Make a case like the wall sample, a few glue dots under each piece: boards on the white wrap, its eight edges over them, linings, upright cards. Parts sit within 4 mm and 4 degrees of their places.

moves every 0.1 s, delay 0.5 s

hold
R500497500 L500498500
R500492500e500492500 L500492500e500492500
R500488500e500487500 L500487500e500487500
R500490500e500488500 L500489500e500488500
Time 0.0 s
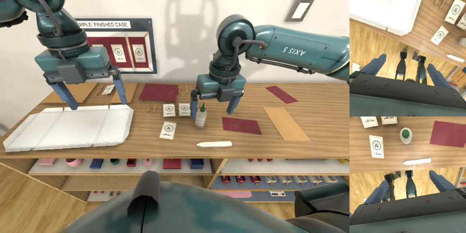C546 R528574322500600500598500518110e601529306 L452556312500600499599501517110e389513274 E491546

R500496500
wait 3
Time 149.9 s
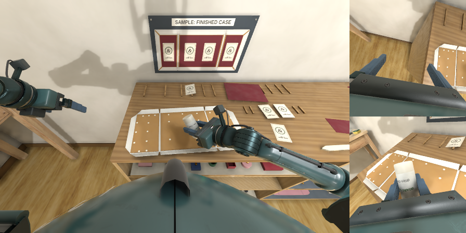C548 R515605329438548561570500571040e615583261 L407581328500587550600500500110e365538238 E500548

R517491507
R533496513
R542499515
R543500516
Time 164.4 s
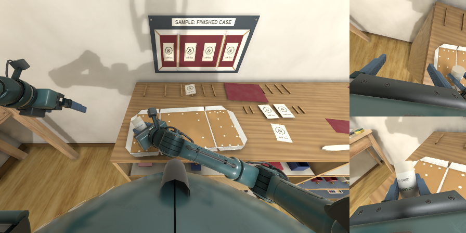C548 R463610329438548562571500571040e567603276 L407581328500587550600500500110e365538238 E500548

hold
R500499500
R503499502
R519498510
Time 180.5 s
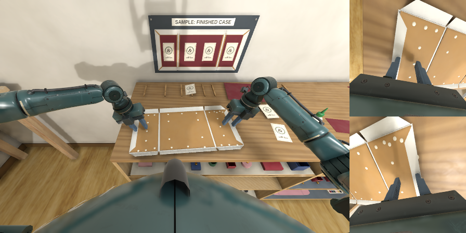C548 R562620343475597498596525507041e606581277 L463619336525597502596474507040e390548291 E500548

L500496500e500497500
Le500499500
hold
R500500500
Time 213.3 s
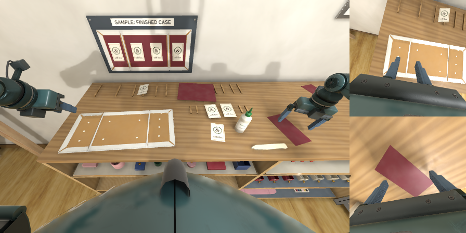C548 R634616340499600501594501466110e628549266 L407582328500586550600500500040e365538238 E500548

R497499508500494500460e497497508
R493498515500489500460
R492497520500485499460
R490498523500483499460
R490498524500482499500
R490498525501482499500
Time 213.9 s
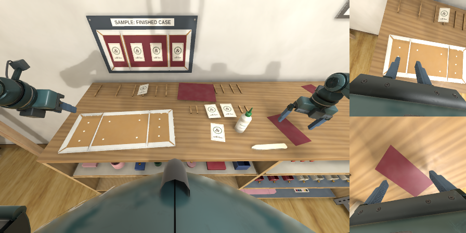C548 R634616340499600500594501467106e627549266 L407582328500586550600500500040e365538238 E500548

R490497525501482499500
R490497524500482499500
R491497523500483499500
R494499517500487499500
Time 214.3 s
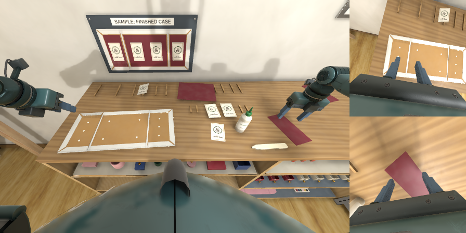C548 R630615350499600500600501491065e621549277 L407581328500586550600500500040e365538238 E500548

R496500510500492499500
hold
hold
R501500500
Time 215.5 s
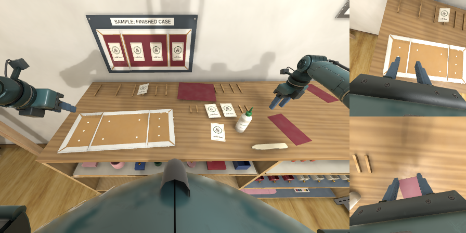C548 R624613364500600500596500528048e610549291 L407581328500586550600500500040e365538238 E500548

R500514500
R500507500
hold
R500505497
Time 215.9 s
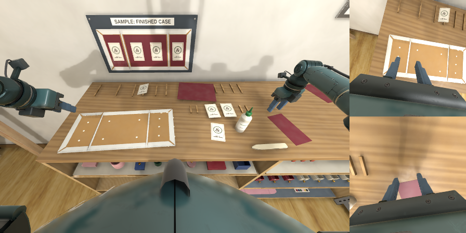C548 R624620364500600499596500529048e607553292 L407581328500586550600500500040e365538238 E500548

R501504492
R502504486500502500500
R505504480499504500500
R509505475499507500500
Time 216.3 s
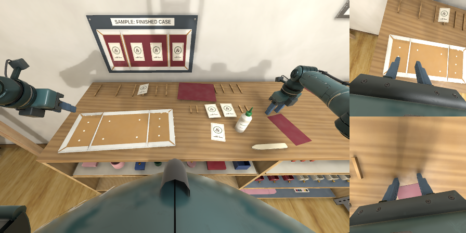C548 R624623365500600500596500529047e606554293 L407581328500586551600500500040e365538238 E500548

R510504473499510500500e523496473
R512504467498512500500e523495470
R513504465498513501500e522495468
R512504466499511501500
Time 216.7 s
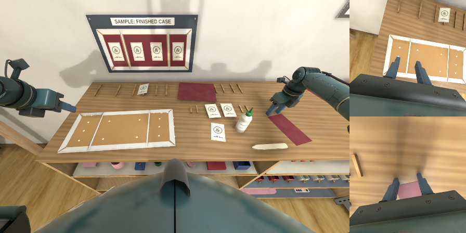C548 R624623362500600501596500527047e610554289 L407581328500586550600500500040e365538238 E500548

R507504470500509501500
R504504471
R503504468
R501504477
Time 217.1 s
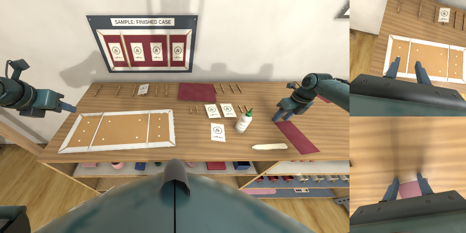C548 R630623348500600500600500509048e622552275 L407582328500586550600500500040e365538238 E500548

R501504485
R499504493
R500503496
R500497499
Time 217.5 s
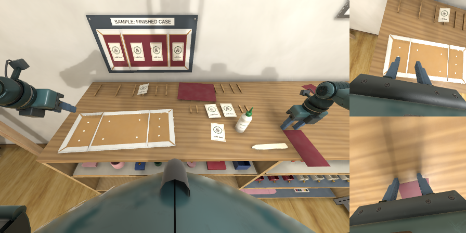C548 R632623338501600501600499501048e628550266 L407581328500586550600500500040e366538238 E500548

R500489498499500501540
R499480487500500500540
R499478473500500500540
R500485459500501500537
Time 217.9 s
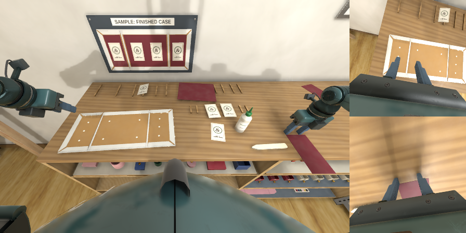C548 R632623333501600501600499501048e630549260 L407581328500586551600500500040e365538238 E500548

R500494451
R500498448
R500499452
R500499464
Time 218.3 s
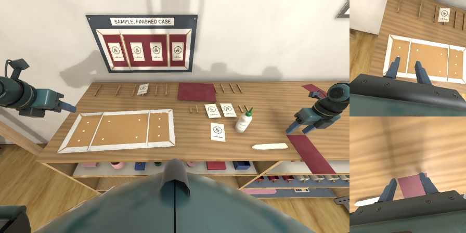C548 R632617329500600500600500501066e631547256 L407581328500586550600500500040e365538238 E500548

R500499478
R499500490
hold
hold
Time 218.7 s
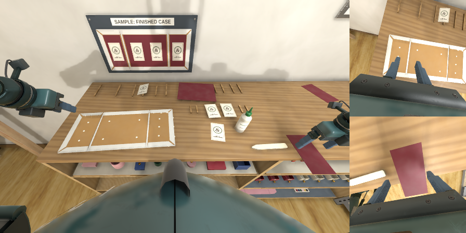C548 R632614308501600501600499501099e635538238 L407581328500586550600500500040e365538238 E500548

hold
hold
R504507500500499500500
R507513500
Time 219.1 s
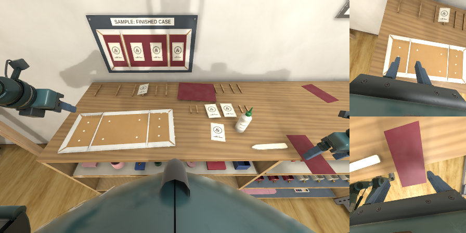C548 R632614300500600501600500501098e635533229 L407581328500586550600500500040e365538238 E500548

R507518500
R506519500
R503517500
R501514500
R500508500
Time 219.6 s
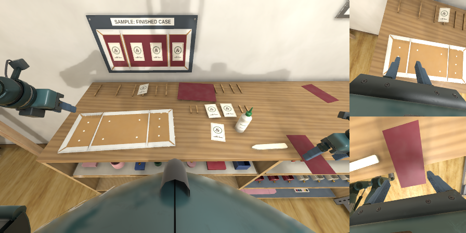C548 R633616300500600500600500502098e635533229 L407581328500586550600500500040e365538238 E500548

hold
hold
R500500500500500500497
hold
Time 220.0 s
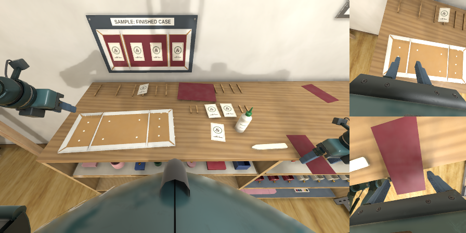C548 R635624300500600500600500502098e635535232 L407581328500586550600500500040e365538238 E500548

hold
R500500500500500500497
hold
R500500500500500500497
hold
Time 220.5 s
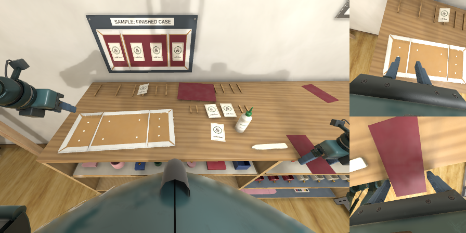C548 R635624300500600500600500502095e635535232 L407581328500586550600500500040e365538238 E500548

R500500500500500500497
hold
R500500500500500500497
hold
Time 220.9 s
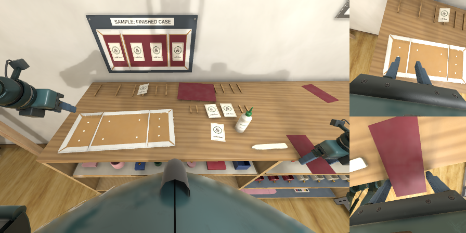C548 R635624300500600500600500502090e635535232 L407581328500586550600500500040e365538238 E500548

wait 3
R500494500
R500487500
R500475500
R500465500
R500457499
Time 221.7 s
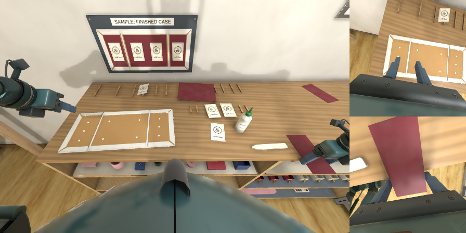C548 R635624300500600500600500502086e635535232 L407581328500586550600500500040e365538238 E500548

R499453499e499498488
R499452499
R498452500
R490455501499499500500
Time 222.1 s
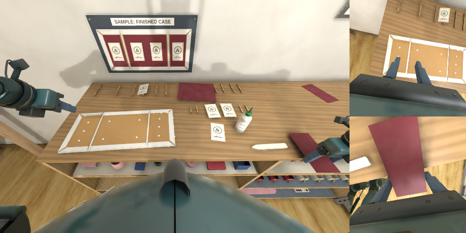C548 R635617300500600500600500502086e635532229 L407581328500586550600500500040e365538238 E500548

R480459504
R469471507
R459483509
R453493510
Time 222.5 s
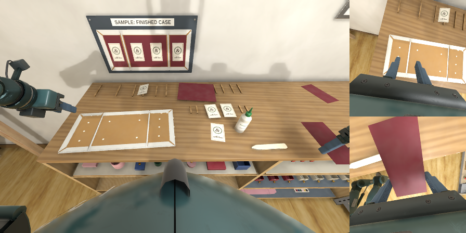C548 R635599300500600501600500501086e634532225 L407582328500586550600500500040e365538238 E500548

R452498511499499501500
R452501511
R452501510
R452501510
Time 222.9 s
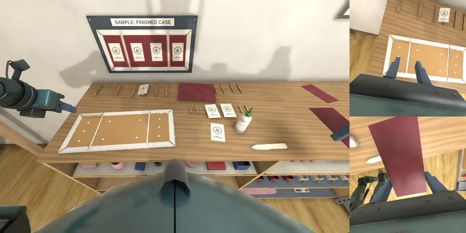C548 R624581302501600500600499502086e635533228 L407582328500586550600500500040e365538238 E500548

R451500510
R451500511500499500500
R452500511
R453500510e485508543
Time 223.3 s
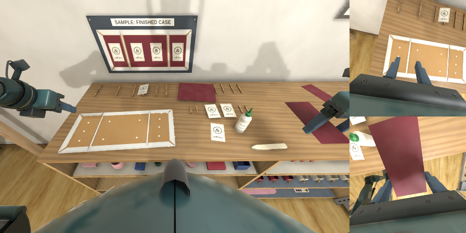C548 R606580306500600500600500503086e635536237 L407582328500586550600500500040e365538238 E500548

R453500510e481507544
R452500510500499501500e476507545
R452500510e475503542
R453500510e472493540
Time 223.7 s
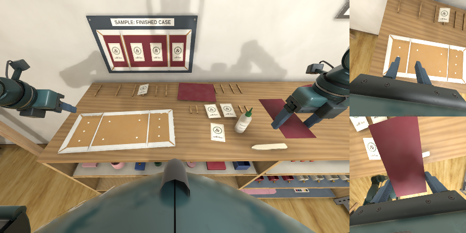C548 R585580310501600500600499503086e632542254 L407582328500586550600500500040e365538238 E500548

R452500510e470486538
R452500511e467488536
R452500511500499500500
R453500510
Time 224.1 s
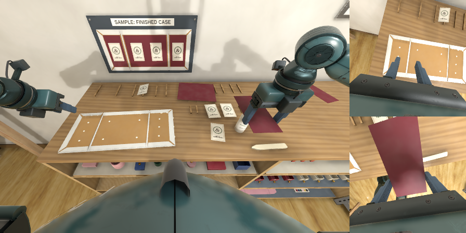C548 R564580315500600500600500504086e624545274 L407581328500586550600500500040e365538238 E500548

R453499510500499501500e463489527
R452500511e461486524
R452500511e457492522
R452500510e456498519
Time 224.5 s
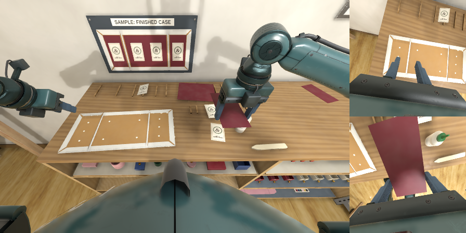C548 R543580319501600500600499504086e611541291 L407581328500586551600500500040e365538238 E500548

R453500510e455498516
R452500511500499500500e454496513 Le500500500
R452501511
R454508510
